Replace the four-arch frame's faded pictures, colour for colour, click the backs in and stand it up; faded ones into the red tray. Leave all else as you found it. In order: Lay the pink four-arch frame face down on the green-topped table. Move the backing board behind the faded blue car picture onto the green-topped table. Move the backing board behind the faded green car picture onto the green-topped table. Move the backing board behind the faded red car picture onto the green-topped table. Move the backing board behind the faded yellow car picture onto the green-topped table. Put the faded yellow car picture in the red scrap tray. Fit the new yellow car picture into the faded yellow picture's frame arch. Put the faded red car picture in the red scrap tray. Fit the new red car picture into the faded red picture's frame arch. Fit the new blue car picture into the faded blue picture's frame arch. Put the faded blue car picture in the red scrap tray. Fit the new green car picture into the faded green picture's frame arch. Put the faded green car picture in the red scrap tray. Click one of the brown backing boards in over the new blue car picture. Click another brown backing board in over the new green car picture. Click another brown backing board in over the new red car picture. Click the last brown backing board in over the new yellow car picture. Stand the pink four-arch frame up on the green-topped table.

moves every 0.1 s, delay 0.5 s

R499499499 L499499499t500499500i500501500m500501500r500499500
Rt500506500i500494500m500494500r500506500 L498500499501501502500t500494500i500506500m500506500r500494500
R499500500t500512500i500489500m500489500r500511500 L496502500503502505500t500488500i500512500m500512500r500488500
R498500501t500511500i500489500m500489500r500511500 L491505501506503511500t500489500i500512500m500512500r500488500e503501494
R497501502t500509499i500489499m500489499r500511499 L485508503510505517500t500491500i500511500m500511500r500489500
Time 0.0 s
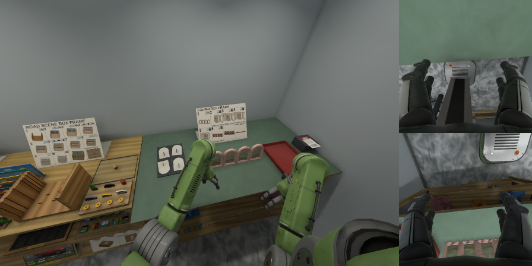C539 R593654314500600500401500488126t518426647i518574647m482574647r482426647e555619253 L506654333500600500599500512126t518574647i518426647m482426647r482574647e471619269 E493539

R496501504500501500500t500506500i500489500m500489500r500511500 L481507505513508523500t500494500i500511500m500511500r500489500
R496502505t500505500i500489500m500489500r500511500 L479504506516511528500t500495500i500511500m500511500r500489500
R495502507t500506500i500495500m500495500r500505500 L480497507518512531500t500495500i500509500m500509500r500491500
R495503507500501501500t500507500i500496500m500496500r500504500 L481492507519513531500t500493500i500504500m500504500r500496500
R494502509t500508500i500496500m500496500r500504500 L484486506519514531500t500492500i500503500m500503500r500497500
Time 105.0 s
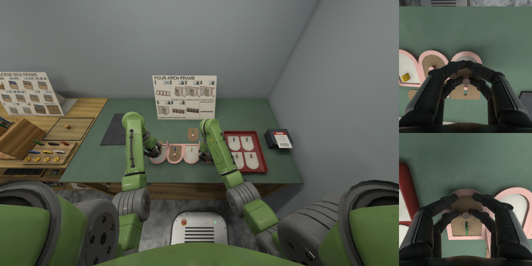C554 R515679332501599489400502502027t518478646i518521647m482521646r482479647e541629268 L440665332507600495400507501000t518507646i518496646m482490646r482514646e449619261 E500554

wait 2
R500498499
R500492499
R500484500
R498470503501500500500
R494461509
R481465528502500501500e486469529
R469477546502500501500e478470545
R461488558503500500500
R460495560504500500500
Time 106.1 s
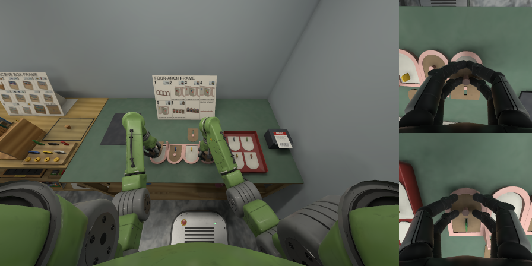C554 R515675332501599489400502502026t518479646i518521646m482521646r482479647e541628268 L440665332507600495400507501000t518507646i518496646m482490646r482514646e449619261 E500554

R463498554505499501500
R470502543
R481507526504500502500
R491510512
R499509503
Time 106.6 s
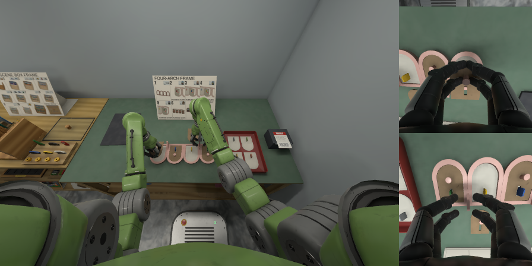C554 R502663352502600492400502502026t518479646i518521646m482521646r482478647e533616285 L440666332507600495400507501000t518507646i518496646m482490646r482514646e449619261 E500554

hold
hold
hold
hold
hold
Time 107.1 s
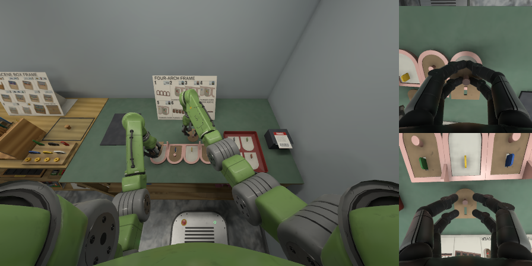C554 R491666368501600495400501501026t518479646i518521646m482521646r482478647e524607301 L440666332507600495400507501000t518507646i518496646m482490646r482514646e449619261 E500554

hold
hold
hold
R502500499
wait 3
R501506499
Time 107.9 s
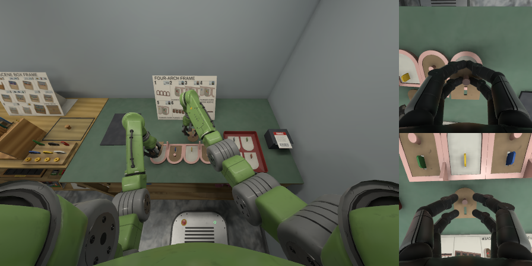C554 R491667368500600496400500501026t518479646i518521646m482521646r482478647e524608300 L440666332507600495400507501000t518507646i518496646m482490646r482514646e449619261 E500554

R502514499
R503526499
R503532499t500502500i500498500m500498500r500503500 L501500499
R502530499t500504500i500496500m500496500r500505500 L502505500501500500500
R501520499t500504500m500496500r500505500 L503512500501499500500
R501510499t500504500i500496500m500496500r500505500 L504520500502499500500
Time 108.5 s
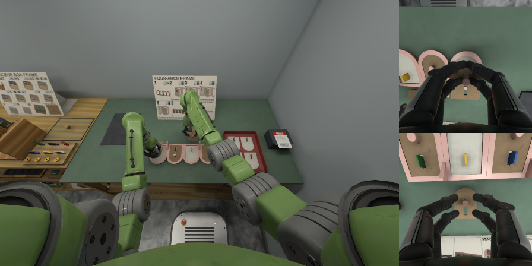C554 R491669368500600496400500501026t518479646i518521646m482521646r482478647e524608301 L440666332507600495400507501000t518507646i518496646m482490646r482514646e449619261 E500554

Rt500504500i500496500m500496500r500505500 L504524500502499500500
Rt500504500i500496500m500496500r500505500 L502523499
Rt500504500i500496500m500496500r500505500 L501517499
Rt500504500i500496500m500501500r500501500 L501511499
Rt500504501i500496501m500501500 L501506499
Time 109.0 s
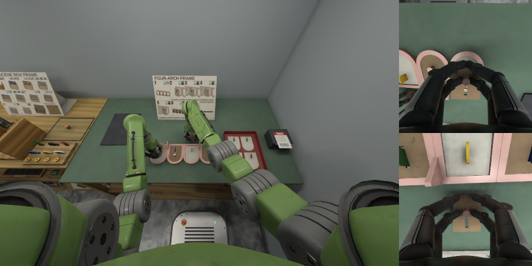C554 R492682368500600496400500501019t518483646i518518646m482518646r482483647e524611301 L440669332507600496400507500000t518507646i518496646m482490646r482514646e449620260 E500554

Rt500504500i500496500 L501503499
Rt500505500i500495500 L500500500
Rt500505500i500495500m500499500 L499500500
R500498499i500495500 L498499501
R500492499t500501499i500498499m500497499r500503499 L500500501501500501500
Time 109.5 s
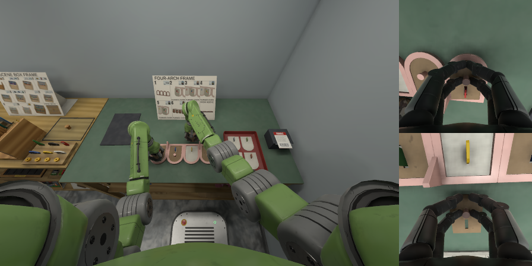C554 R492682369500600496400500501007t518489646i518513646m482516647r482486647e524612301 L441679332507600497400507500000t518507646i518496646m482490646r482514646e450625259 E500554

R501484499t500504497i500493496m500492497r500509497 L501501500501500503500
R501471499500499500500t500503498i500495497m500494498r500507498 L501502499501500504500
R501460495t500507497i500490495m500489496r500511495 L501502499501500504500
R500459479500500499500t500510495i500485493m500484494r500516493 L502502499499500504500
R499467459499500498500i500485492m500484493 L502502499496500503500
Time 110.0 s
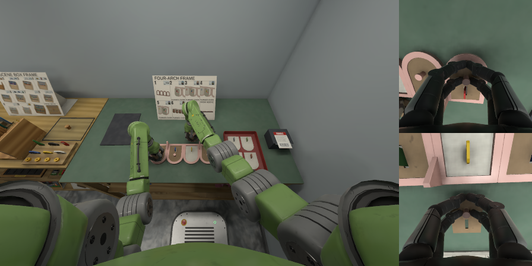C554 R492682369500600496400500501000t518494647i518508647m482516647r482486647e524612301 L440679333507600497400507500000t518506646i518496646m482490646r482513646e449626259 E500554

R498480441498500496500t500510495 L501502499493500501500m500515493
R497490433498500496500r500515493 L501503500493500500500
R497498436498500496500
R498502447498500496500e507503464 L501503499e500501504
R499507466 L500501499
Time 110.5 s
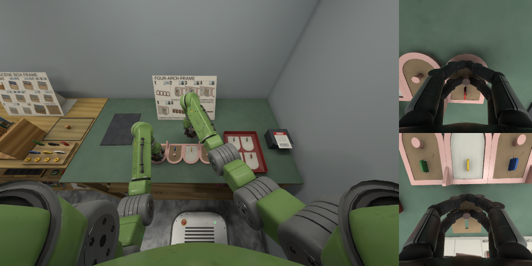C554 R492666363501600497400501501000t518495646i518507646m482514646r482490646e524611298 L440680333501600497400501500000t518506646i518496646m482490646r482513646e450627259 E500554

R500511483 L500498499
R500510494498500499500 L501495499498500500500
L501493499497500500500
Lt500497498i500506497m500506498r500494498
L500496499t500500499i500502498m500503499r500497499
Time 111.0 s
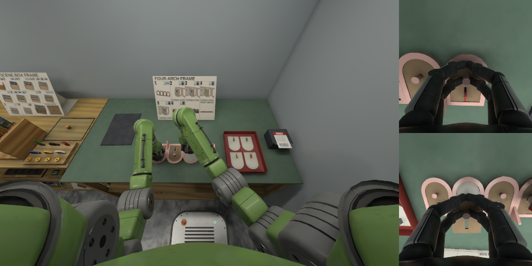C554 R490664335506600496400506500000t518496646i518506646m482513646r482490646e528620277 L440681334500600491400500500000t518506646i518496646m482490645r482513645e450626264 E500554

hold
Li500502499
L501499499
hold
Lr500496499
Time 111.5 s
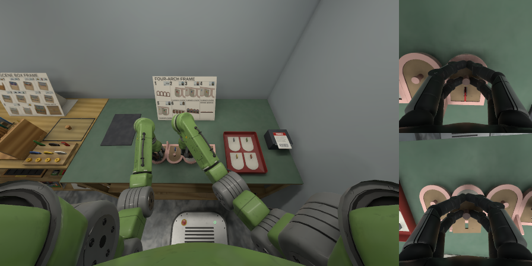C554 R490667332507600495400507500000t518496646i518506646m482513646r482490646e529621273 L440680333501599488400501500000t518507646i518495646m482490646r482514646e450625264 E500554

hold
L501499499
L501501499502500500500i500503499
L501503499
hold
L501501499t500499500i500501499m500503499r500497499
Lt500505500i500494500m500498499r500501499
Lt500510501i500487501m500492500r500505500
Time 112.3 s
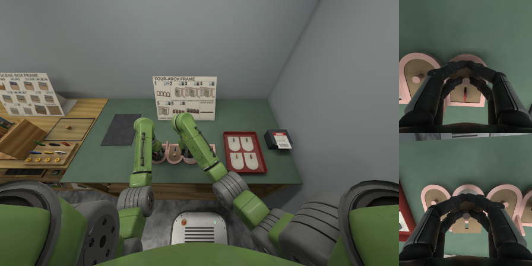C554 R490667332507600494400507500000t518496646i518506646m482513646r482490646e529621273 L440680333501599488400501500000t518508646i518495646m482489646r482514646e450625265 E500554

Lt500512501i500485501m500490501r500506501
Lm500491501r500506501
Lr500506501
hold
Lm500497500r500504501
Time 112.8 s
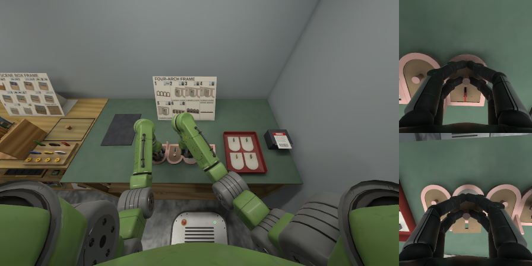C554 R490667332507600494400507500000t518496646i518506646m482513646r482490646e529621273 L440681334501599490400501500000t518509646i518494646m482489646r482515646e450626264 E500554

hold
hold
Lm500501500
hold
hold
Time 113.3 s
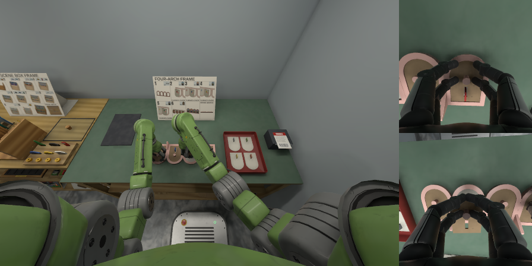C554 R490667332507600494400507500000t518496646i518506646m482513646r482490646e529621274 L440681334501599490400501500026t518521647i518479647m482478646r482521646e450626264 E500554

hold
L500499499
L500497499
L500494499
L501491499r500499500
L501487499t500505500i500495500m500495500r500504500
L501482499t500511500i500489500m500489500r500509499
L500479500501500500500t500516500i500484500m500484500r500514500
L499476500502499499500t500518500i500482500m500482500r500517500
L497476502504498497500t500517500i500482500m500482500r500518500
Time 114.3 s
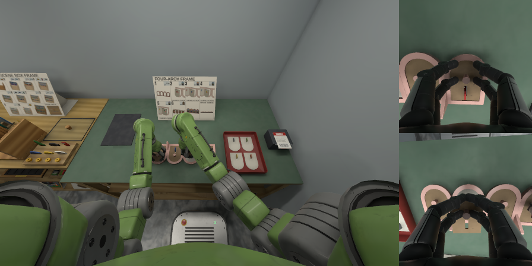C554 R490667332507600494400507500000t518496646i518506646m482513646r482490646e529621273 L440680334501599490400501500026t518521647i518479647m482479646r482523647e450625264 E500554

L494478504509496494500
L491484506513494492500
L489490506514494491500
L489493507514494492500
L490494506514494492500
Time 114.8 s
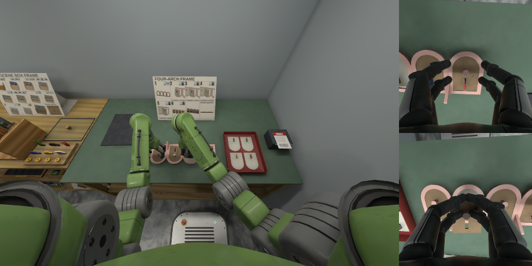C554 R490667332507600494400507500000t518496646i518506646m482513646r482490646e529621273 L440670334502600492400502499062t518539647i518462647m482462647r482538647e450621264 E500554

L492495506513494493500
L493497505511495494500
L495501503509497495500
L497505502506498497500
L499507501504498498500
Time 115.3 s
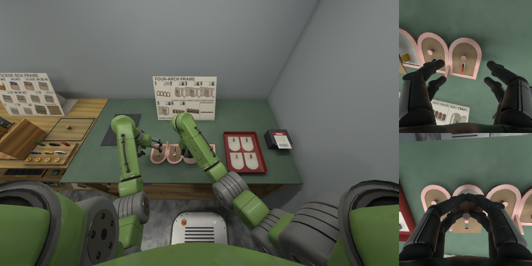C554 R490667332507600494400507500000t518496646i518506646m482513646r482490646e529621274 L435664338515598515402517491079t518548647i518452647m482452647r482548647e448623259 E500554

L500506500
L500503499
hold
hold
hold
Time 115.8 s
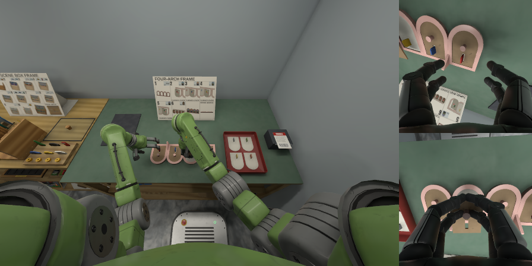C554 R490667332507600494400507500000t518496646i518506646m482513646r482490646e529621274 L433664341523593531404527488079t518548647i518452647m482452647r482548647e448626254 E500554

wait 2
R501505499501500500500
R500512499502500500500
R500521499502500500500
R500525499502500500500
R501523499
R501517498
R501511498
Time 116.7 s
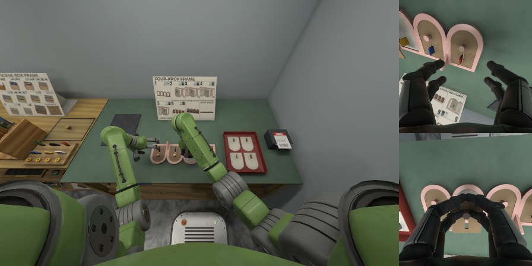C554 R490668332507600495400507500000t518496646i518506646m482513646r482490646e529621273 L432666341523592532405528488079t518548647i518452647m482452647r482548647e448627253 E500554

R501507499
R500503500
hold
R499500500
R499500501
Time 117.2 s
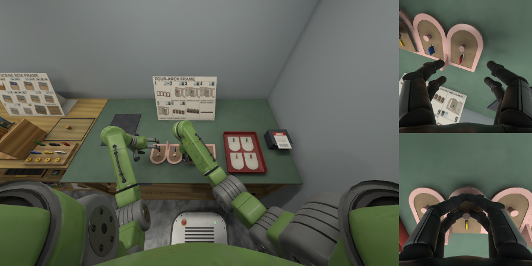C554 R490679332508600497400508500000t518496646i518506646m482513646r482490646e530627272 L432666341523592532405528488079t518548647i518452647m482452647r482548647e448627253 E500554

R499501501501500501500
R500501500501500503500
R502502499501500504500
R502502499501500505500
R502502500499500504500
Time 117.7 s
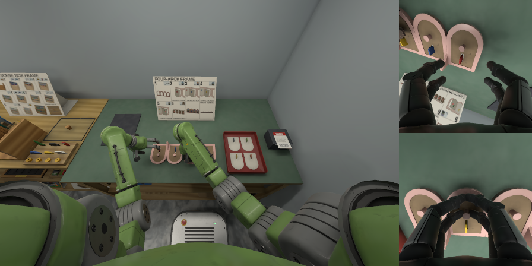C554 R490681333508600497400508500000t518496646i518506646m482513646r482490646e529628272 L432666341523592532405528488079t518548647i518452647m482452647r482548647e448627253 E500554

R502502500495500502500
R501503500493500501500
R501503500493500500500
hold
hold
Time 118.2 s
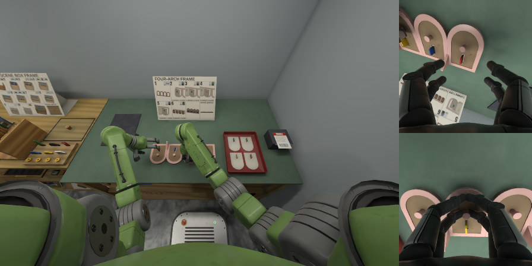C554 R489682333503600498400503501000t518496646i518506646m482513646r482490646e531629271 L432666341523592532405528488079t518548647i518452647m482452647r482548647e448627253 E500554

R501501499
R501499499t500503499i500494498m500495499r500506499
R501496499498500500500t500501499i500498499m500497500r500504499
R501493499497500500500t500501499
Rt500501499
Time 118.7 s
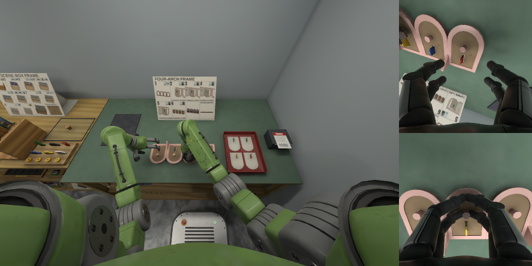C554 R489682334501600491400501500000t518496646i518506646m482513645r482489645e530628275 L432666341523592532405528488079t518548647i518452647m482452647r482548647e448627253 E500554

hold
hold
R501500499501500500500
R501502500502500500500
R501502499
R501501499
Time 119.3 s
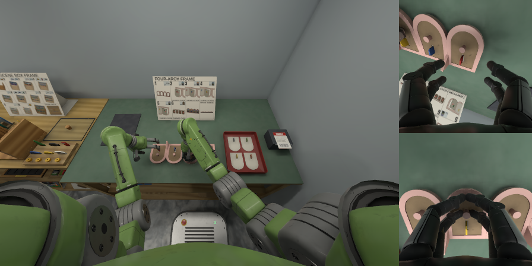C554 R490680333501599488400501500000t518494646i518507646m482514646r482489646e530626275 L432666341523592532405528488079t518548647i518452647m482452647r482548647e448627253 E500554

Rt500498500i500502500m500499499r500501499
R501500499t500490501i500509501m500504500r500495500
Rt500485500i500514501m500507500r500491500
Rm500507501r500491501
Rt500493500m500506501r500493500
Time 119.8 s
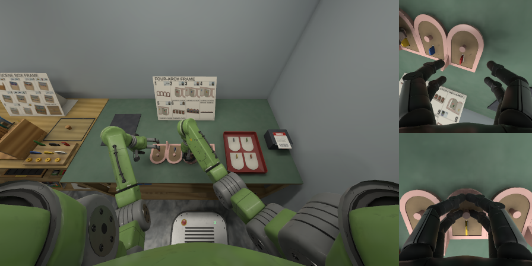C554 R490681333501599489400501500000t518494646i518507646m482514646r482488647e530627275 L432666341523592532405528488079t518548647i518452647m482452647r482548647e448627253 E500554

Rt500498500i500503500m500505501r500496500
Rr500497500
Rm500505501r500499500
hold
Rr500501500
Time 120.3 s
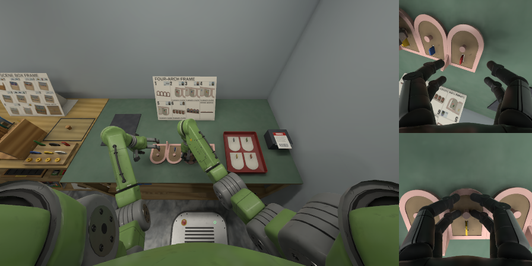C554 R490681333501599489400501500022t518481646i518518647m482518646r482482646e530627275 L432666341523592532405528488079t518548647i518452647m482452647r482548647e448627253 E500554

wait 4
R500498499
R500495499
R501491499m500502501
R501486499t500497500i500503500m500502500r500496500
R501481499t500491500i500509500m500506499r500491500
R502477499501500500500t500486500i500514500m500511499r500486500
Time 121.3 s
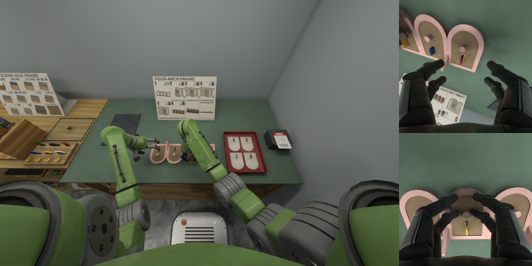C554 R490681333501599489400501501026t518479646i518521647m482521646r482479646e530627275 L432666341523592532405528488079t518548647i518452647m482452647r482548647e448627253 E500554

R507474501502501501500t500483500i500517500m500516500r500483500
R515474502505502503500t500482500i500519500m500518500r500481500
R525480505508504506500t500487500i500515500m500514500r500485500
R534488506511505507500t500492500r500491500
R539492506513506508500
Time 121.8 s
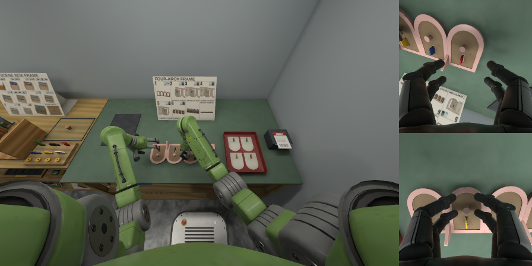C554 R490675333501599490400501500037t518473646i518526647m482527647r482474646e530625275 L432666341523592532405528488079t518548647i518452647m482452647r482548647e448627253 E500554

R539493506514506508500m500502500
R537494506513506508500
R535495506512505508500
R531497505511505507500
R526499504509504505500
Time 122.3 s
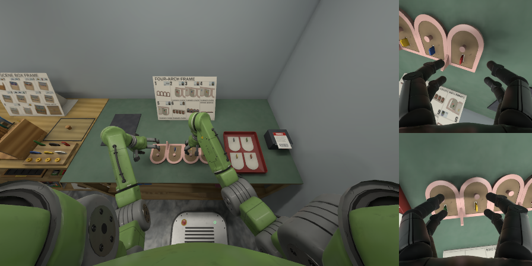C554 R500665336492600503401492506079t518453647i518547647m482547647r482453647e537626269 L432666341523592532405528488079t518548647i518452647m482452647r482548647e448627253 E500554

R519504503507503503500
R513507502505502502500
R506508501
R502506500501501501500
hold
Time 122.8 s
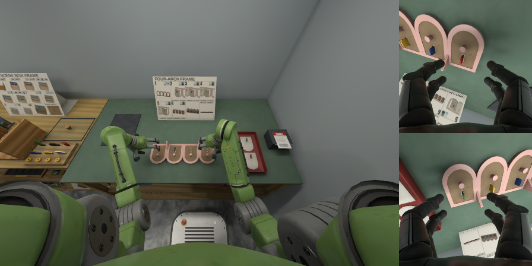C554 R517662340480594526404476512080t518452647i518548647m482548647r482452647e547634257 L432666341523592532405528488079t518548647i518452647m482452647r482548647e448627253 E500554

hold
hold
hold
hold
hold
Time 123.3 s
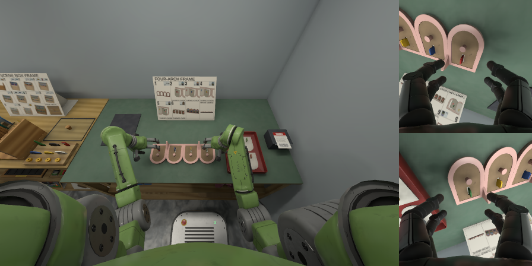C554 R522665341477592532405472513080t518452647i518548647m482548647r482452647e549637251 L432666341523592532405528488079t518548647i518452647m482452647r482548647e448627253 E500554

hold
R500500499
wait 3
R500502499 L501503499
R500507500 L501507499
R500514500 L501514500
R499519499 L500519500
R499523499 L501523500
R498524499 L501523499500501500500
R498522499 L503520499
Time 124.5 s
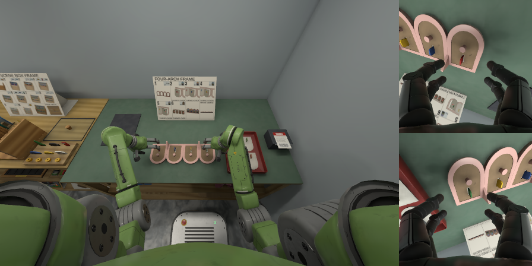C554 R522666341477592532405472513080t518452647i518548647m482548647r482452647e549637251 L432667341523592532405528488079t518548647i518452647m482452647r482548647e448627253 E500554

R496517498 L504516499
R493509499 L508509499
R491503499 L510503499
R491501499500500500500 L511501499
R492501499 L509501499
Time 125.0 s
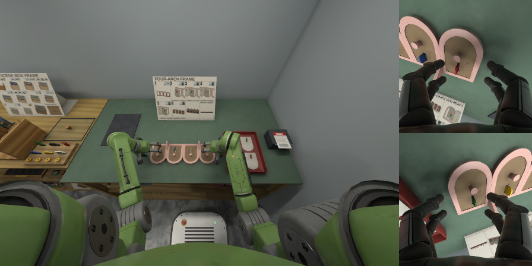C554 R521677341477592532405472513080t518452647i518548647m482548647r482452647e550639249 L433677342523592531405528489079t518548647i518452647m482452647r482548647e448630252 E500554

hold
Rt501504501 Lt501496500
Rt501506501 Lt501494500
Rt501507501 L502502499500499499500
Rt501508501 Lt501493500
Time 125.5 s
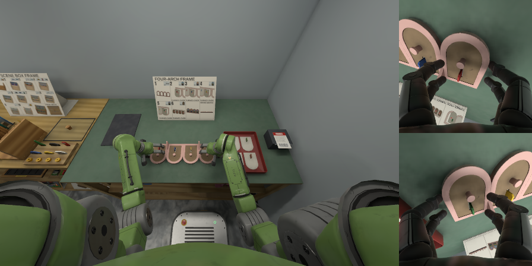C554 R517680342478592532405473513082t518450646i518548647m482548647r482452647e549640249 L436680342522592531404527489082t518551647i518452647m482452647r482548647e449632251 E500554

L503501499t501492500
R498499499t501509500 L503499499t500491500
R498497499t501510500 L502496499
R498493500501500501500 L502492499501500499500t500490500
R499488500502500501500t500511500 L502488500502500499500t500489500
R499484500504500501500t500512500 L502485500504500499500t500488500
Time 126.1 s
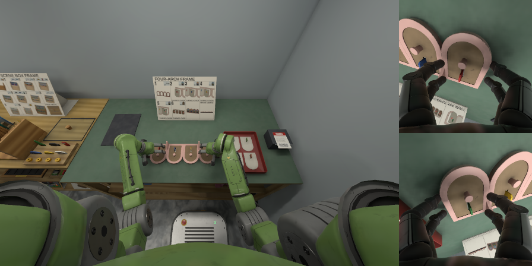C554 R517680342479592532404474513084t518448647i518548647m482548647r482452647e549640249 L437680342522592532404526488084t518552646i518452647m482452647r482548647e449632251 E500554

R499483500506501501500t500513500 L502483501506500499500t500487500
R499482502507501501500t500513500 L503482502507499499500t500486500
R498482503508500501500t499514500 L503482504508499499500
R498481504508500501500 L503481505508500499500t500485500
R498480505508500501500t499515499 L502481506508500499500
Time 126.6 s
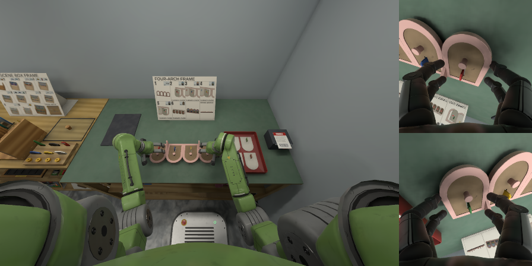C554 R517677342479592533404473512084t519448647i518548647m482548647r482452647e549640249 L437677342522592533404527489084t518552646i518452647m482452647r482548647e449631250 E500554

R498480506506500501500t500515499 L503481506507500499500t500484500
R497481507504500501500t500515499 L503482507
R497482508499501501500t501515499 L503482508499499499500t500484500
R498484509494501501500t501516499 L503483510494499499500
R498486512487500501500 L503486513487500499500t501483499
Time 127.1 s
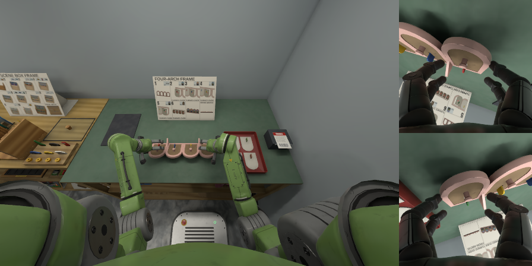C554 R517669344479587544404472509083t518449647i518548647m482548647r482452647e550640246 L437669344522587544404528493083t518551646i518452647m482452647r482548647e450631247 E500554

R497489514480500501500t500516499 L503489515480500499500
R497491516475501502500t500516499 L503492517476500499500
R497494517474501502500 L503494518474499499500t500483499
R497496518474500501500t500517499 L504497518475499499500
R497499518475500501500 L504499518476499500500t499482499
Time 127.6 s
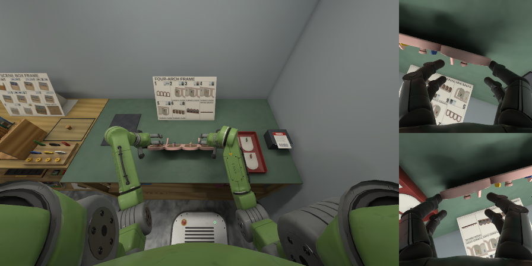C554 R517661348479588543404473509082t519450646i518548647m482548647r482452647e549638252 L437661349522588543404528492082t518550647i518452647m482452647r482548647e449629251 E500554

R497500518477501501500 L504502518477499500500
R497502517479501501500t500518499 L504503519479499500500
R498503516483501501500 L504504518484499500500
R498504514488501501500e498482525 L505504515489499500500t501482498e496482540
R497503510493501501500e498479525 L505503512493499499500
